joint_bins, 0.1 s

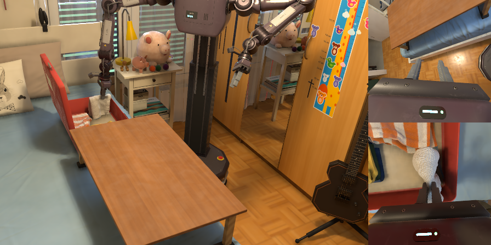R joints 39 74 -122 76 -6 -6 142, 177 -564 688, 5 -14 -99, -69 -72 7, 8. L joints 33 105 -73 144 -11 -29 36, 377 273 1018, 62 -17 -76, -75 -41 -52, 39. Torso joints 835. Base. Camera 2084 523 1751, -84 -24 -49, -31 95 6

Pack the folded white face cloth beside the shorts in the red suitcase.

128 122 129 125 121 124 131 10 128 128 128 128 128 128 128 91 128 128 128 128
